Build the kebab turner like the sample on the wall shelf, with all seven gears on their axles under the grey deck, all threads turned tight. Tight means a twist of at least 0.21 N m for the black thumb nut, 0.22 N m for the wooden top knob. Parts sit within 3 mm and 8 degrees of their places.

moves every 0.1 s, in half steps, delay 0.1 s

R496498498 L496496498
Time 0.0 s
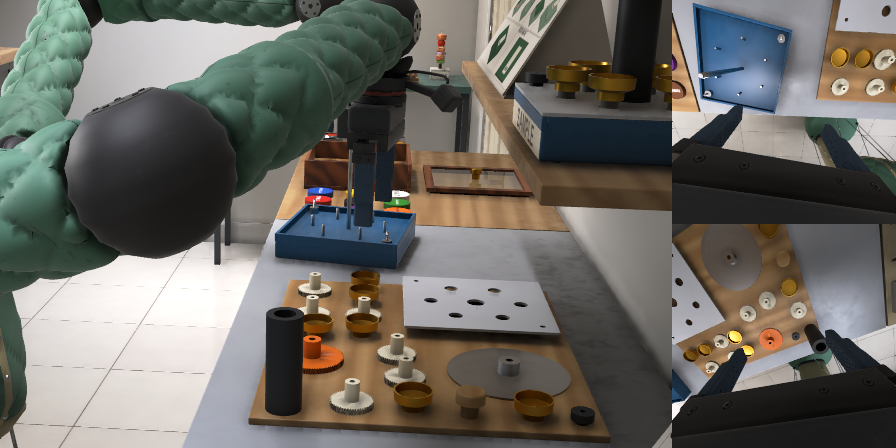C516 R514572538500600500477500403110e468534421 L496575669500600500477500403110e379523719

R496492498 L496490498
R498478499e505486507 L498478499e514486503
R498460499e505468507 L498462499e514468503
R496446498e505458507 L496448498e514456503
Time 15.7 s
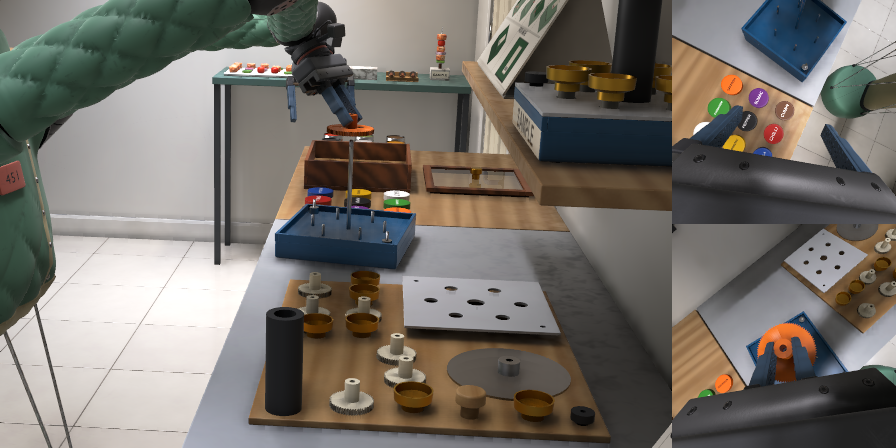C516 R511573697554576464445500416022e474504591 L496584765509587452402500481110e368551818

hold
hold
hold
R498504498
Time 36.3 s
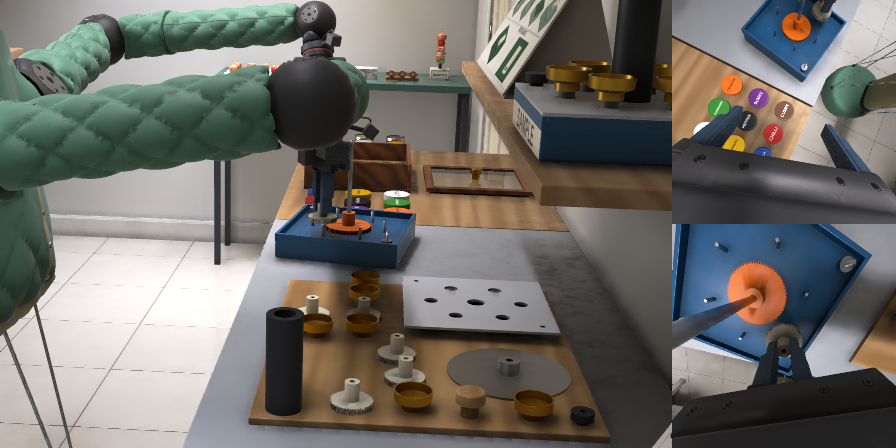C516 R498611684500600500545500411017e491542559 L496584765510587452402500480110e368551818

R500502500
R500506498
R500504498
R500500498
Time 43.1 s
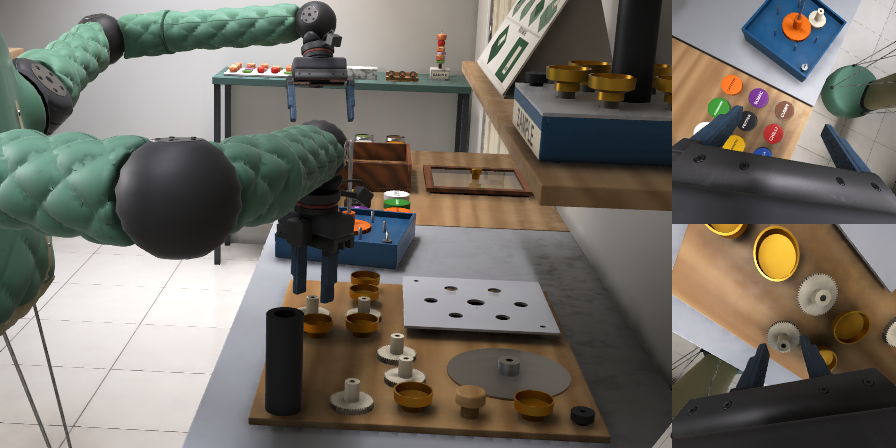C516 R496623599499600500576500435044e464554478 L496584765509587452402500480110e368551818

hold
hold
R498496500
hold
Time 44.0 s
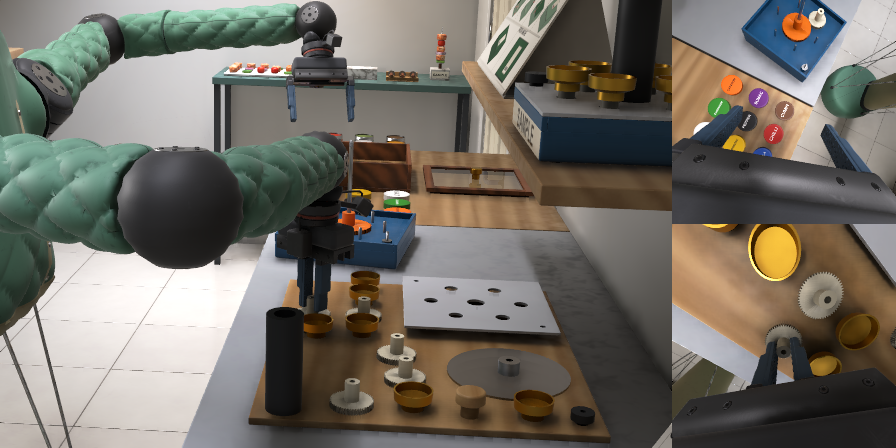C516 R496625599499600500576500435017e464555478 L496584765509587452402500480110e368551818

hold
R498498498
hold
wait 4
R498476502500504500500
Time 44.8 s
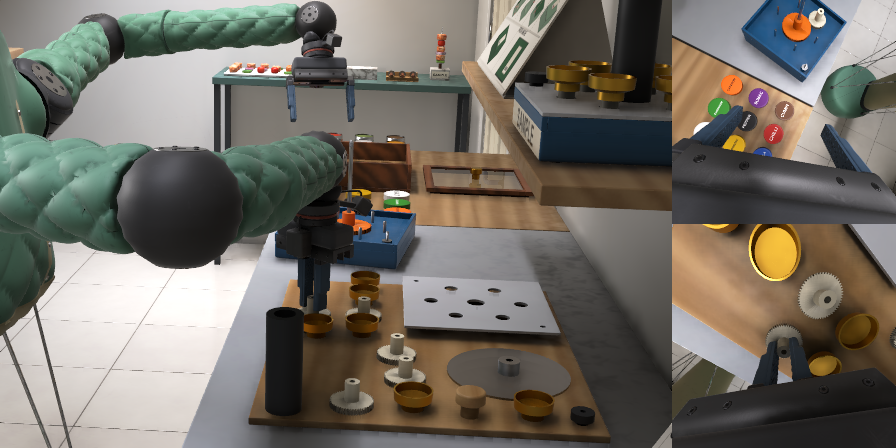C516 R496625599500600500576500435016e464555478 L496584765509587452402500480110e368551818

R496454510502510500500e508476515
R496442538502516500500e522466536
R495442566500522500500
R494454588500522500500
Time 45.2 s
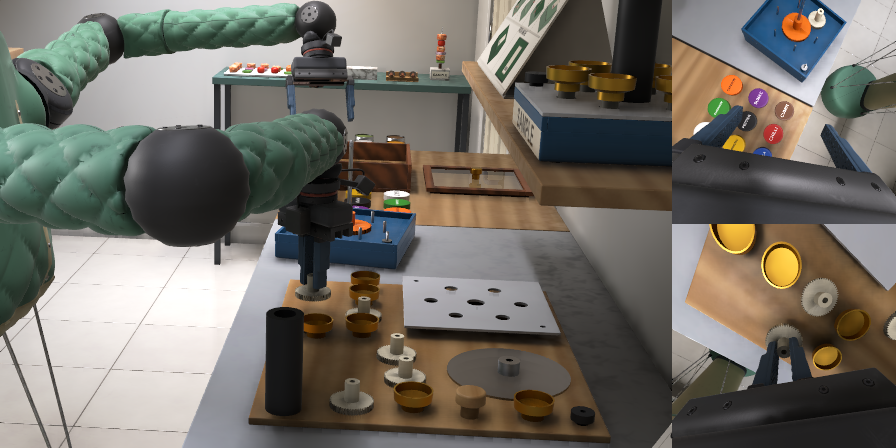C516 R495615607500600500568500427016e468548484 L496584765510588453402500480110e367551818

R494464598500522498500
R493474602502522498500e553482596
R493478602502522498500e550482601
R493480602502520498500e547488607
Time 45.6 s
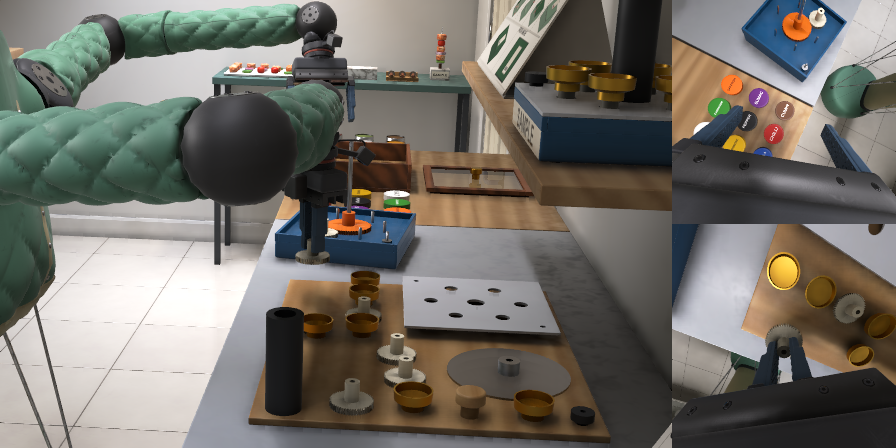C516 R495609628501600501556500417016e478543503 L496584765509587452402500481110e368551818

R493484604500518498500e543488606
R493484606500520500500e540490614
R493484606502520500500e535492611
R493486604502520498500
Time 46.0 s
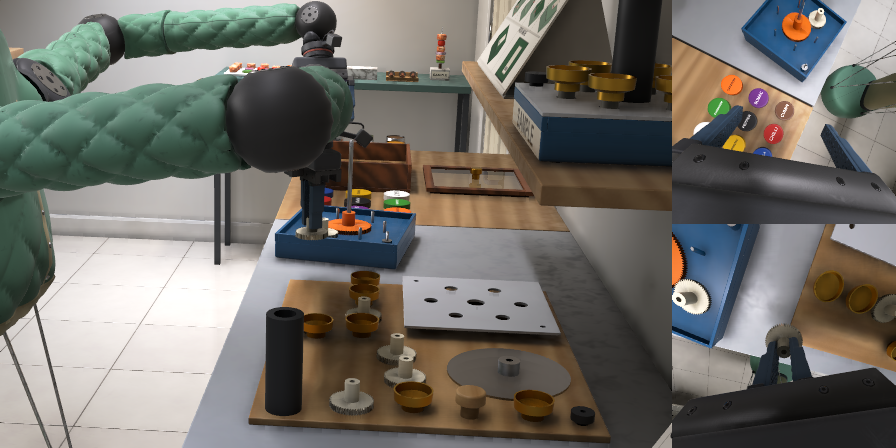C516 R494606651501600500543500410016e486540525 L496584765509587452402500481110e368551818

R495486605502518498500
R495488605500518498500
R495488605500520498500
R495492605502520498500e510496613
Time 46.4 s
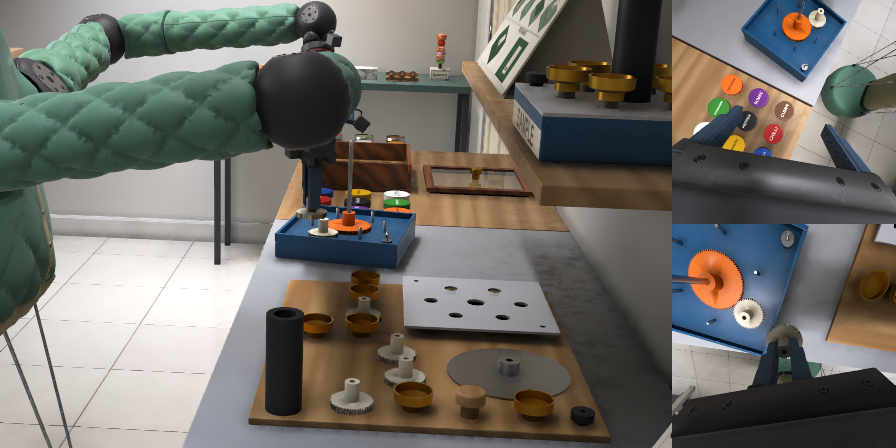C516 R493604674502600500530499405016e490538547 L496584765509587452402500481110e368551818

R497496605502522500500
R500504601500522502500
R501514595500522502500
R501526569502520502500
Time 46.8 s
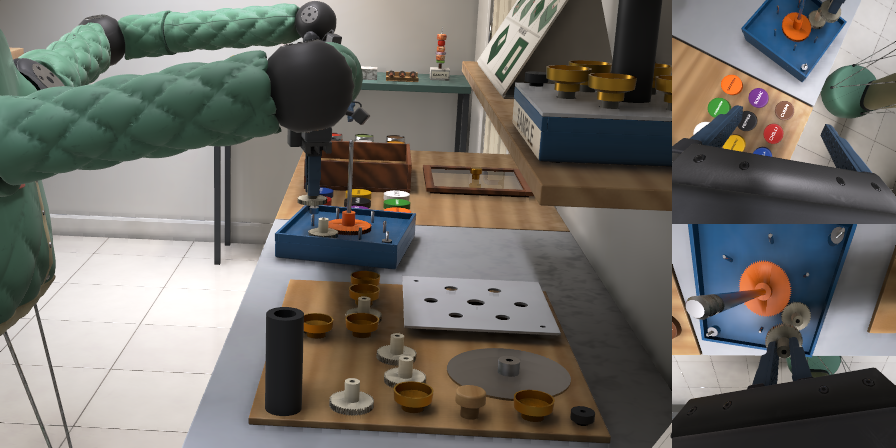C516 R493606695500600499515499401016e491539569 L496584765509587452402500481110e368551818

R500530538502516500500
R500518514502508500500
hold
hold
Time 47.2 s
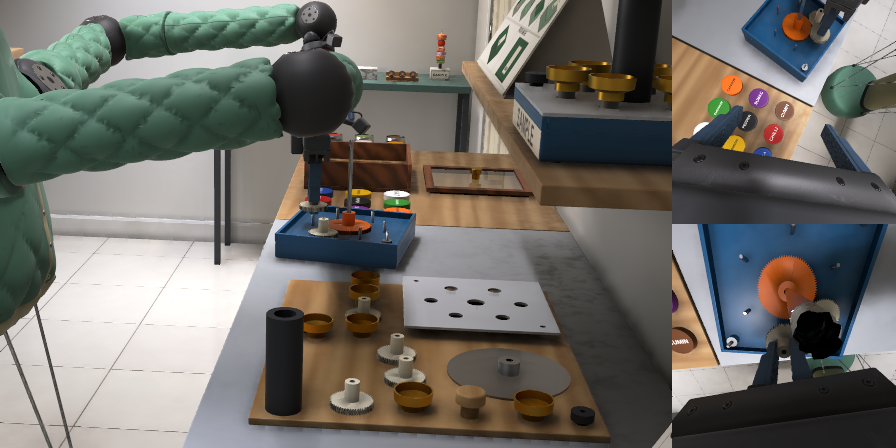C516 R494610701499600500508500400016e491541575 L496584765509587453402500481110e368551818

hold
R498504498
R498508498
R498508498
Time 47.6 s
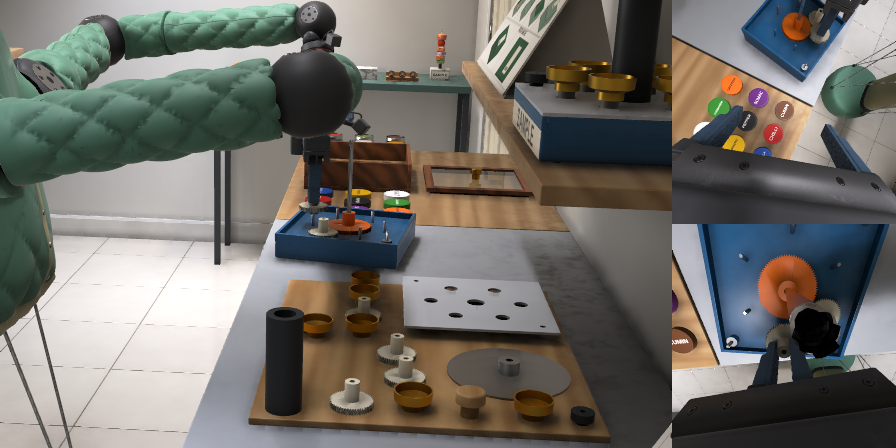C516 R493611701499600500508500400016e491542575 L496584765509587452402500480110e368551818

R498504498
R496502497
hold
hold
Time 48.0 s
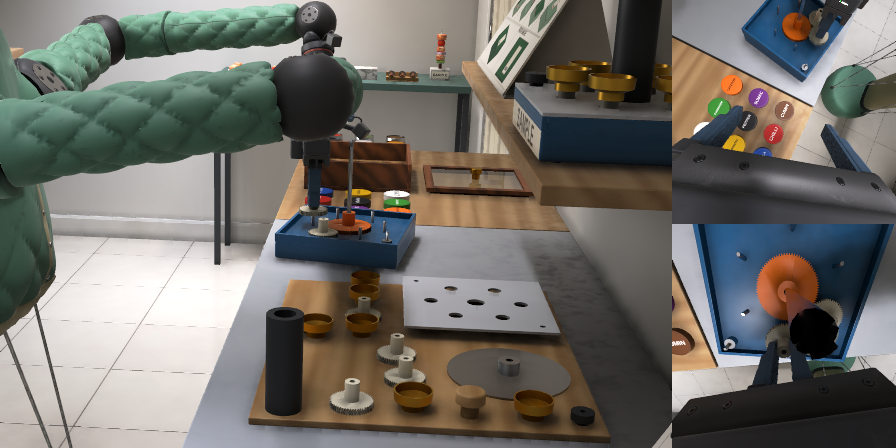C516 R493612701499600500508500400016e491543575 L496584765509587452402500480110e368551818

hold
hold
R498496498
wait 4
R498500498
R496504497
R496508497
R498508498
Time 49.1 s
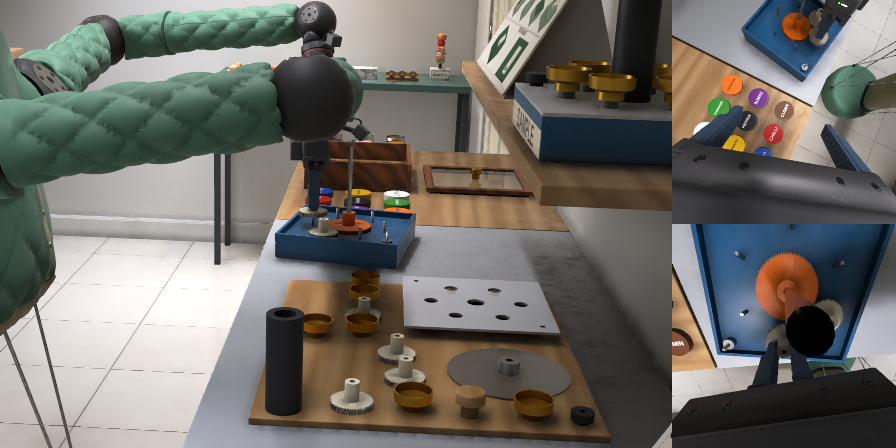C516 R493614701499600500508500400016e491543574 L496584765509587452402500480110e368551818

R498504498498500500500
hold
hold
hold
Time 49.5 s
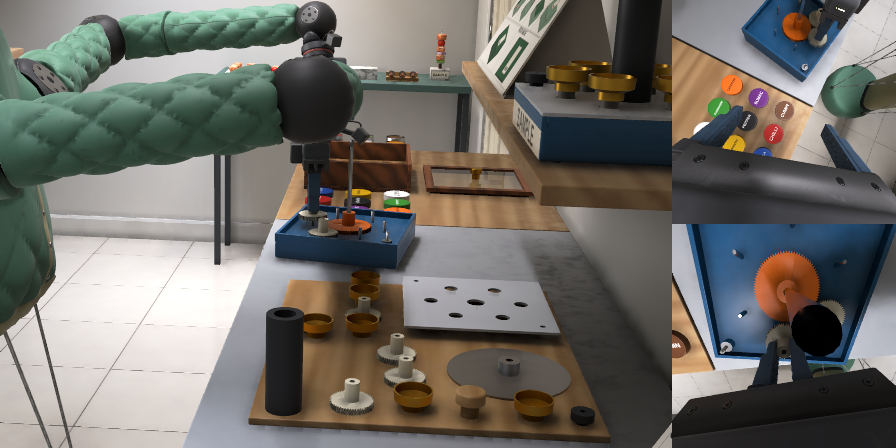C516 R493615701500600499508500400016e491544575 L496584765509587452402500480110e368551818

R498506498
R498516498
R498518498
R496512497
R496504497
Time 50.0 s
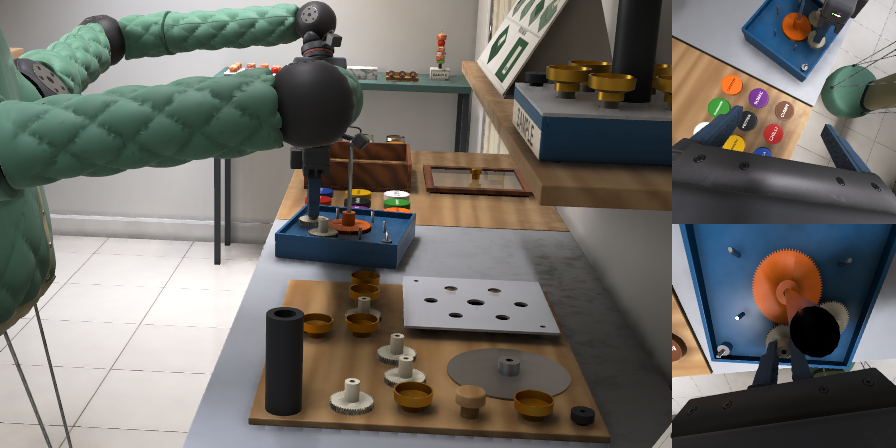C516 R493618701499600500508500400016e491546575 L496584765509587452402500480110e368551818

hold
hold
R498498498500500500522
hold
hold
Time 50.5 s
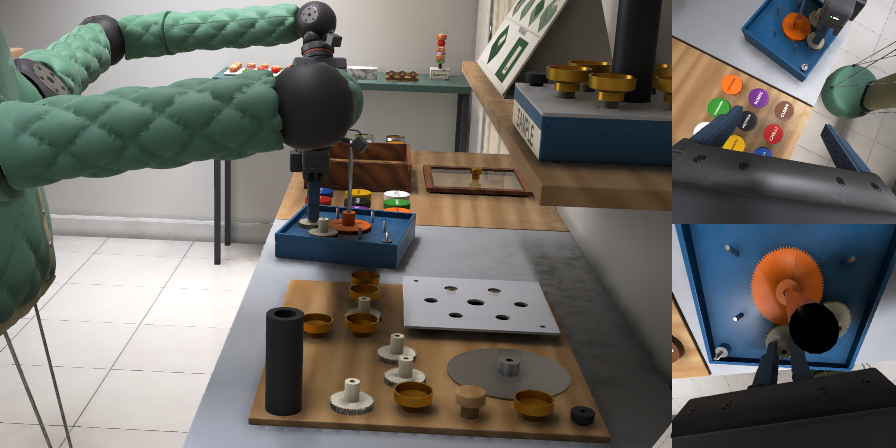C516 R493619701500600500508500400018e491546575 L496584765509587452402500480110e368551818

hold
hold
hold
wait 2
R498472498500502500506
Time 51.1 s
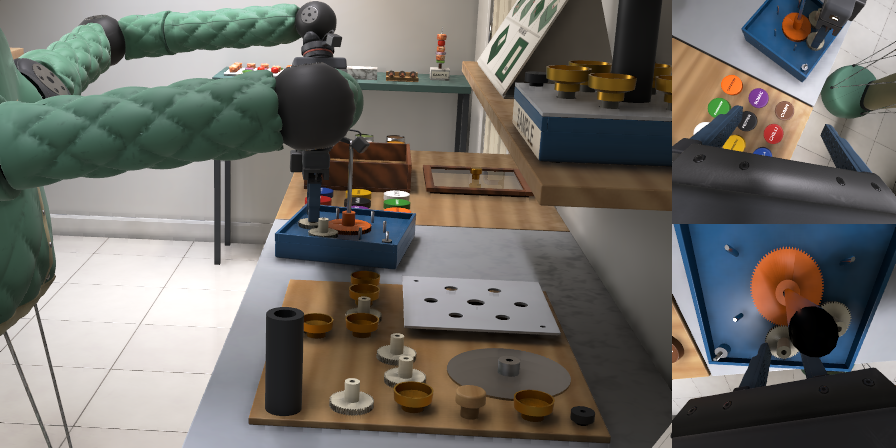C516 R493619701500600500508500400038e491546575 L496584765509587452402500480110e368551818

R497448493500504498500
R496434473501512496500e495460483
R495440446501520494500
R497452416501526492500
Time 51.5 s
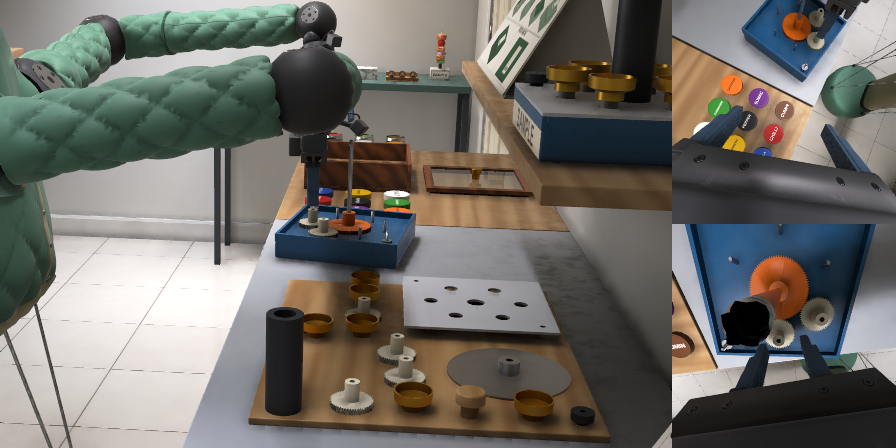C516 R493608696502600500499500400044e490537569 L496584765509587452402500481110e368550818

R499470394499528494500
R505482383499528496500
R508492386498526498500
R515498385498528500500e487494405
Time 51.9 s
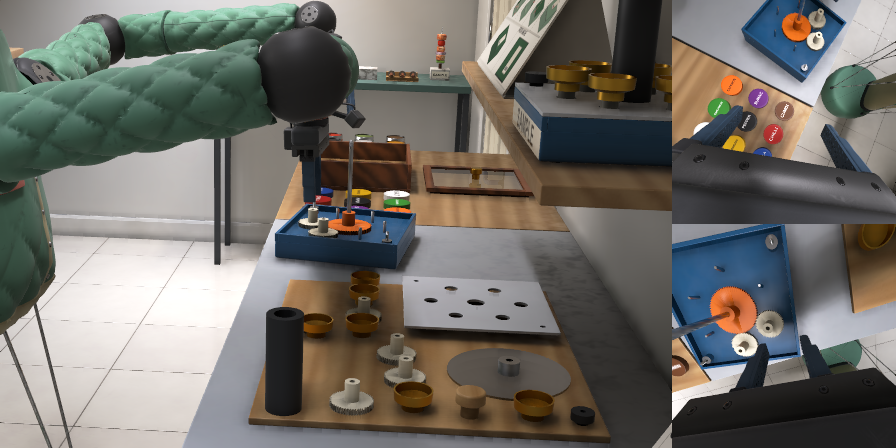C516 R494604673506600499480500402044e489532548 L496584765509587452402500480110e368551818

R521500386500528502500e485500408
R527500385500528502500e481504404
R529500387500528502500e480508410
R530502389500528502500e478512411
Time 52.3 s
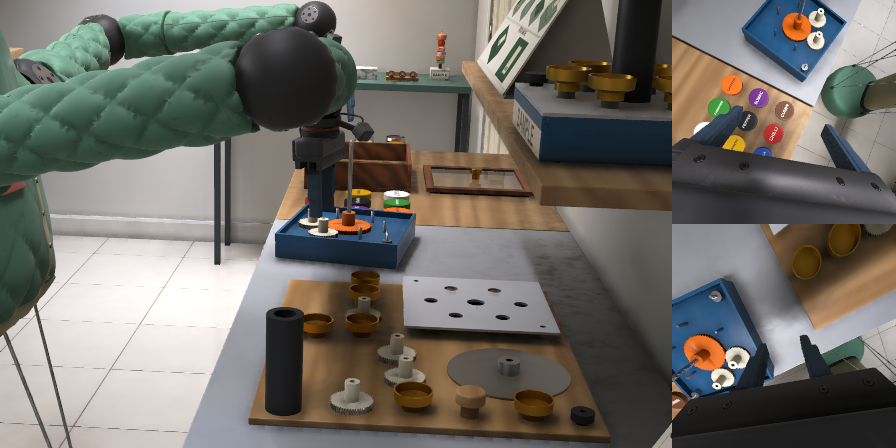C516 R500604649504600498460500408044e484532525 L496584765510587452402500480110e368551818

R532504390500528502500e474512411
R534506390502530502500e470514412
R532506392502530502500
R532508392500530502500
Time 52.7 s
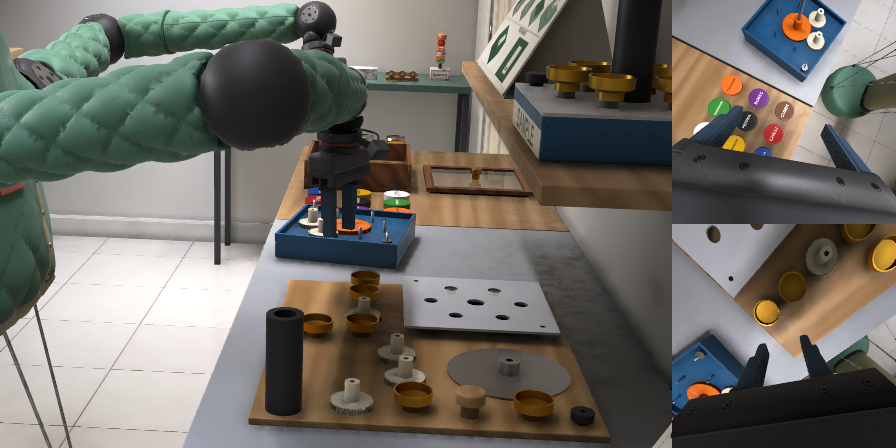C516 R507606626502600499441500419044e477534505 L496584765510587452402500480110e368551818

R534512392500532502500
R533522396502534502500e467524432
R530532404502534502500e468526436
R521536431502528500500e480524460
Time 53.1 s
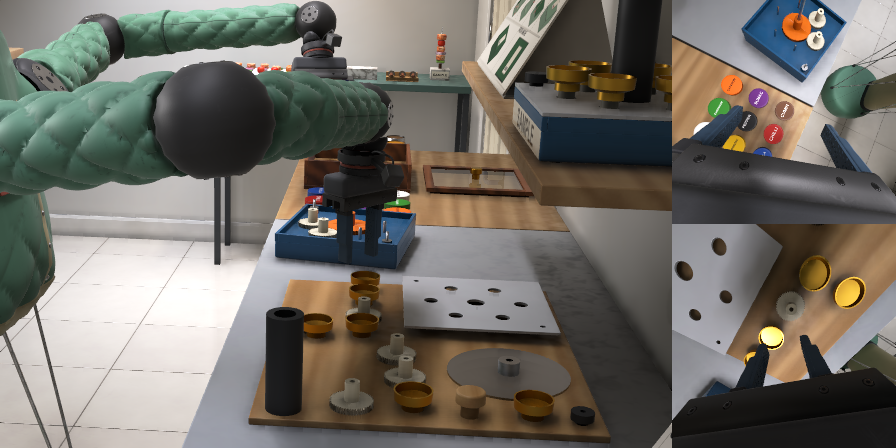C516 R514611605500600499424499435044e468538488 L496584765510587452402500480110e367551818

R512534461502522500500
R502522486500512500500
hold
hold
